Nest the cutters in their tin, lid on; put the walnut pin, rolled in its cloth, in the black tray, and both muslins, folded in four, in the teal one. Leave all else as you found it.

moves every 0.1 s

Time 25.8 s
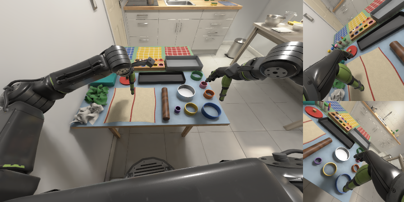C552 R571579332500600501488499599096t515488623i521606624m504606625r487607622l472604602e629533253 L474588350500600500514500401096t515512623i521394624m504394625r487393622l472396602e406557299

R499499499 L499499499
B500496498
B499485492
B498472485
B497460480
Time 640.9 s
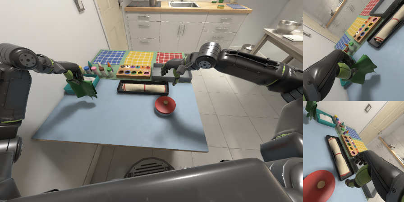C553 R523587350489598514438483576067t515506624i521588625m504588625r488588622l473590609e612552292 L404589342492599506475504403000t517459623i522444626m503447625r488453622l473451609e384584258

L465499500501500501500
L465499500500500502500
L465499500500500502500
L466498500501501501500
L469499499501501502500
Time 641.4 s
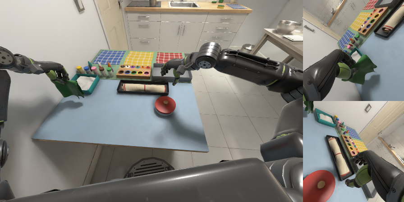C553 R523587350489598514438483576067t515506624i521588625m504588625r488588622l473590609e612552292 L384588342489599507474504404000t517459623i522444626m503447625r488453622l473451609e379581253

L473499499
L479498500
L484498500
L489499499501500501500
L493499499
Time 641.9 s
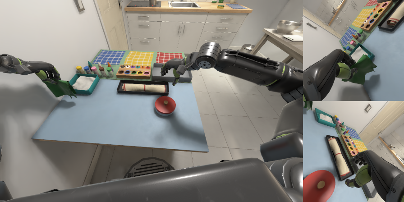C553 R523587350489598514438483576067t515506624i521588625m504588625r488588622l473590609e612552292 L374589342488599507473504404000t517459623i522444626m503447625r488453622l473451609e378579252

L497498499
hold
hold
hold
hold
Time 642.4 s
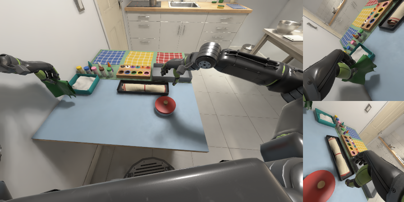C553 R523587350489598514438483576067t515506624i521588625m504588625r488588622l473590609e612552292 L374588342487599507473504404000t517459623i522444626m503447625r488453622l473451609e378579252

hold
L502499499
hold
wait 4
L501499500
L501500501
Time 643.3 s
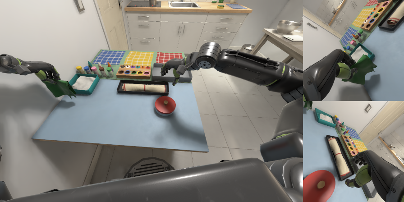C553 R523587350489598514438483576067t515506624i521588625m504588625r488588622l473590609e612552292 L374589342487599507473504404000t517459623i522444626m503447625r488453622l473451609e378579252

L500502501
L500503502
L501505503
L502506503
L501507504
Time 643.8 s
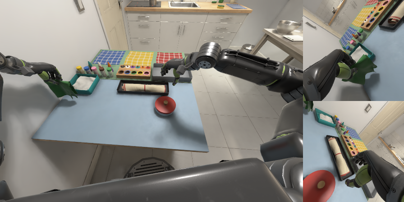C553 R523587350489598514438483576067t515506624i521588625m504588625r488588622l473590609e612552292 L374591344488599507473504404000t517459623i522444626m503447625r488453622l473451609e379580253

L500508505
L501508506
L501507507
L501506508501500500500
L501505508502500499500
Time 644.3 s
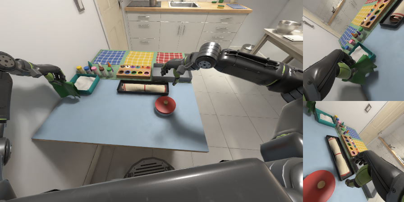C553 R523587350489598514438483576067t515506624i521588625m504588625r488588622l473590609e612552292 L374596348488599508473504404000t517459623i522444626m503447625r488453622l473451609e381582255

L501505508502500499500
L502504509502500500500
L502504510502500500500
L501504510502500500500
L501504509502500500500
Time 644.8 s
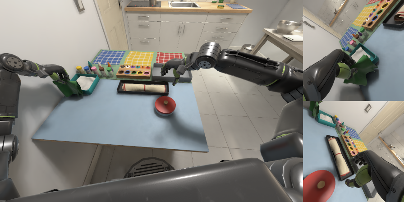C553 R523587350489598514438483576067t515506624i521588625m504588625r488588622l473590609e612552292 L374599353489599511474507404000t516458623i522444626m503447625r488453622l473451609e383583258

L502504509502500499500
L502504509503500499500i498523489
L501504509
L501505509503500500500
L501504510503500499500
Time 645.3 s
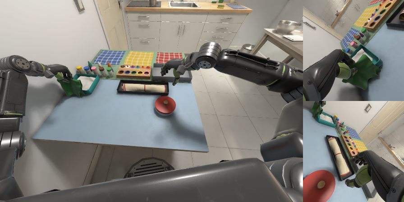C553 R523587350489598514438483576067t515506624i521588625m504588625r488588622l473590609e612552292 L375602359490598515473511404000t516458623i520444626m503447625r488453622l473451609e385584261

L501504510503500499500
L502503509503500499500
L501504509503500500500
L501503509503500500500
L501504510503500499500
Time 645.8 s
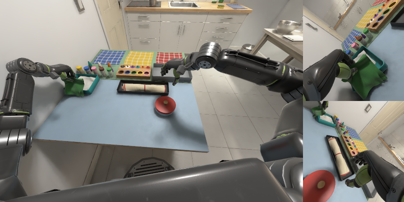C553 R523587350489598514438483576067t515506624i521588625m504588625r488588622l473590609e612552291 L375605365491598520474517405000t516458623i520444626m503447625r488453622l473451609e388585264

L501504510503499499500
L501504509503499499500
L502505509503500500500
L501504509503500500500
L501504509503500499500
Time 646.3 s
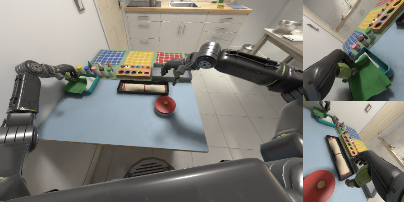C553 R523587349489598514438483576067t515506624i521588625m504588625r488588622l473590609e612552291 L376608371492597525474522406000t516458623i520444626m503447625r488453622l473451609e391585267

L502504509503500499500
L501505509503500499500
L501505509503500499500
L502505509503500500500
L501505509503500500500
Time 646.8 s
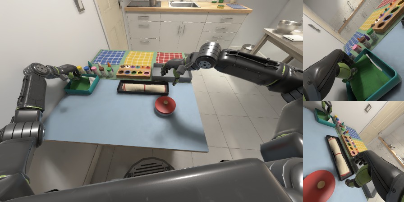C553 R523587349489598514438483576067t515506624i521588625m504588625r488588622l473590609e612552291 L376612377494595530475528407000t516458623i520444626m503447625r488453622l473451609e394586271

L501505509503500499500
L501505509503500499500m502512494
L501504509503500500500
L501505508502500500500
L501505508502500500500
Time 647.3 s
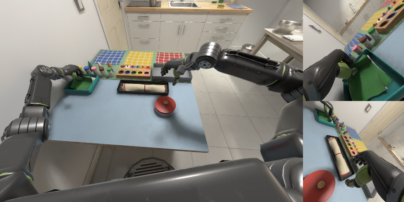C553 R523587349489598514438483576067t515506624i521588625m504588625r488588622l473590609e612552291 L376615382495594534475532409000t516458623i520444626m504447626r488453622l473451609e398584275

L501505507
L501505506501500499500
L501503504
L502502503
L501501502
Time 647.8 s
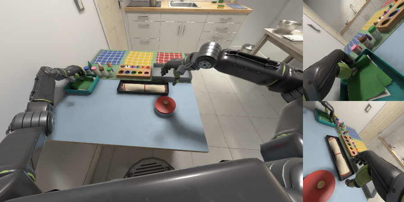C553 R523587349489598514438483576067t515506624i521588625m504588625r488588622l473590609e612552291 L377618386496593536475534409000t516458623i520444626m504447626r488453622l473451609e401581279

L500500501
L500500499501500500500
hold
hold
hold
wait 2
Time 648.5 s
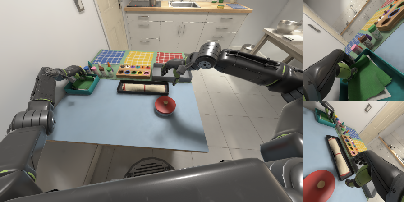C553 R523587349489598514438483576067t515506624i521588625m504588625r488588622l473590609e612552291 L376619387496593537475534410000t516458623i520444626m504447626r488453622l473451609e401581280

L500499497t502478488i500515493m500505496r499494500l499495501
L500500496t500500498i501499498m500493499r499486501l498488501
L500500496t499516501i501488499m500486499r499479500l499481501
L501498498499500500500t499519502i501486500m500485500r500483500l500481500
L501497498t499518503i501488501r501491499l502489499
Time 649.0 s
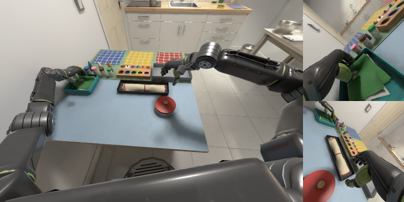C553 R523587349489598514438483576067t515506624i521588625m504588625r488588622l473590609e612552291 L376619386496593536475534409025t515473624i521432625m504432625r487433622l471430610e401582279

L501496499499500501500t500507501i500496501m500496501r501496500
L500496499499500501500t500501500l501499499
L500496499499500500500i500501500r500499500
L501496499498500500500
L501496499
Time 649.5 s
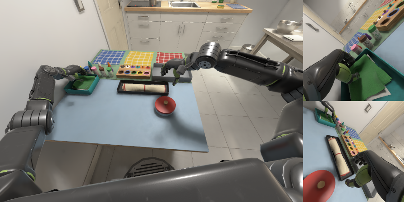C553 R523587349489598514438483576067t515506624i521588625m504588625r488588622l473590609e612552291 L376618386495594533475531408030t515476624i521431625m504431626r487430622l473428609e401580280

L501496499499500501500
L501496499499500501500
L500496499
L500497499499500500500
hold
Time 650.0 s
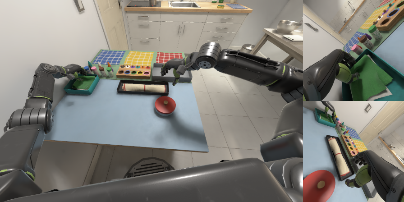C553 R523587349489598514438483576067t515506624i521588625m504588625r488588622l473590609e612552291 L376617386494595532475529408030t515476624i521431625m504431626r487430622l473428609e401579280

hold
L501499498
hold
hold
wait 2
L500496498t500512500i500488500m500488500r500488500l500488500
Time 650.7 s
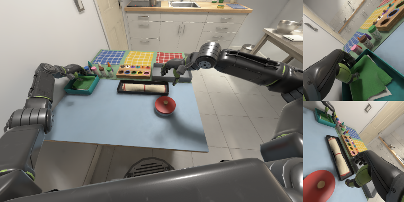C553 R523587349489598514438483576067t515506624i521588625m504588625r488588622l473590609e612552291 L376617386494595531475529408030t515476624i521431625m504431626r487430622l473428609e401579280

L501493497t500515500i500485500m500485500r500487500l500487500
L501489496r500487500
L501485496l500495500
L501481494l500497500
L503479490
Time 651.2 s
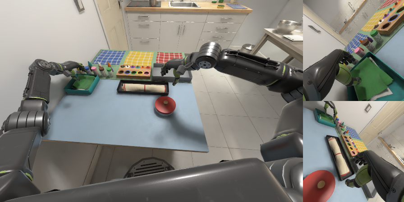C553 R523587349489598514438483576067t515506624i521588625m504588625r488588622l473590609e612552291 L377611384494595532475529408060t515491624i521416625m504416626r487415622l472414609e398580278

L505479483498499500500
L508480478497498499500
L509482474496497499500
L510483473495497499500
L510484473496498498500
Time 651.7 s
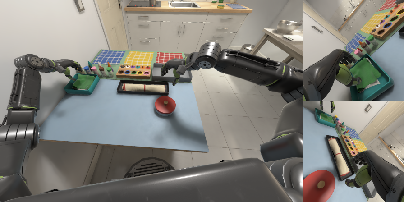C553 R523587349489598514438483576067t515506624i521588625m504588625r488588622l473590609e612552291 L381601373494596526479524405060t515491624i521416625m504416626r487415622l472413609e391585269

L510484473496498498500
L509485475496498499500
L508487479496498499500
L506489483
L505491487498499499500
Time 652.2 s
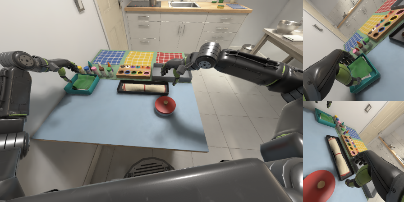C553 R523587350489598514438483576067t515506624i521588625m504588625r488588622l473590609e612552292 L386593360496598520483519403060t515491624i521416625m504416626r487415622l472413609e386586262

L504493490
L503495493499499500500
hold
hold
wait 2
R502498498t500488500i500512500m500512500r500512500l500510496 L502498497t500511500i500488500m500489500r500489500l500493498
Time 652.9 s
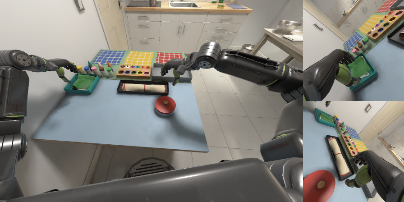C553 R523587350489598514438483576067t515506624i521588625m504588625r488588622l473590609e612552292 L387592358496598518484518403060t515491624i521416625m504416626r487415622l472413609e385585260

R503497496t500486500i500512501m500514500r500515500l500511495 L504496494t500517500i500482500m500483500r500483500l500488496
R506495493 L506494491500501499500l500489496e495497495
R508493491500501500500i500504500 L507493488l500492496e495498494
R510492489 L509491484499500499500l500496498e495499493
R512490487500501500500 L513489481
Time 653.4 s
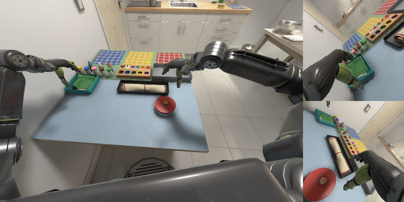C553 R526585346489598514438483577094t515492624i521602626m504602625r488602622l473598605e615551288 L390589353497598518484517403095t515508624i521398625m504399626r487398622l473401605e383585257

R515488484 L515486478500500498500
R516488482500501500500 L516485476
R516488481 L517485474499500498500
R516487482500501500500 L517486475499501498500
R515488484 L515486477
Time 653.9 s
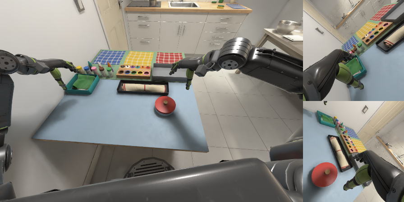C553 R534579337489598514440482578095t515492624i521602626m504602625r488602622l473598605e622549278 L399582340500598518484518403095t515508624i521398625m504399626r487398622l472399604e380585251

R513490486499501500500 L513488480499500498500
R510492489 L510491484
R508493491500501500500 L508492488
R506495493 L506494491
R504496495 L504495494500501499500
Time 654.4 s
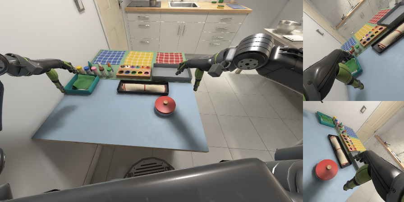C553 R540575332490598514441482579095t515492624i521602626m504602625r488602622l473598605e625549272 L405577333502599517484517403095t515508624i521398625m504399626r487398622l472399604e378584249

L502497496
L500499498
hold
hold
hold
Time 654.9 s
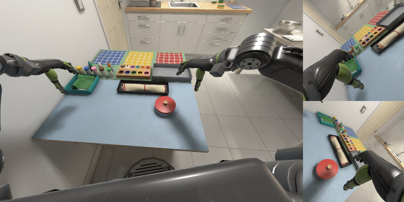C553 R540575331490598514441482579095t515492624i521602626m504602625r488602622l473598605e626548271 L405577332503599517484517403095t515508624i521398625m504399626r487398622l472399604e378584248

hold
hold
hold
hold
hold
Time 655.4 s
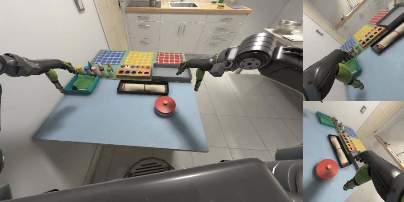C553 R540575331490598514441482579095t515492624i521602626m504602625r488602622l473598605e626548271 L405577332503599517484517403095t515508624i521398625m504399626r487398622l472399604e378584248

done
